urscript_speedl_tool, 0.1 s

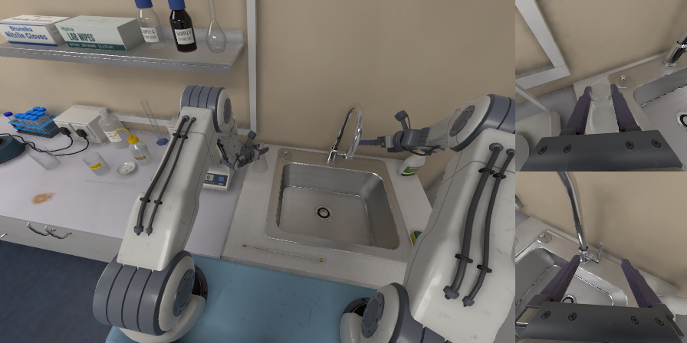R 453 526 628, -18 64 75, 97 0 24, 80. L 21 615 686, 44 47 77, 87 0 -50, 35. Camera 731, 0 75 66, 100 0 0

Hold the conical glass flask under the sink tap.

speedl(in_tool([0.000, 0.000, 0.000, 0.00, 0.00, 0.00]), a=5) # right
rq_move(0) # right
speedl(in_tool([0.000, 0.000, 0.000, 0.00, 0.00, 0.00]), a=5) # left
rq_move(174) # left
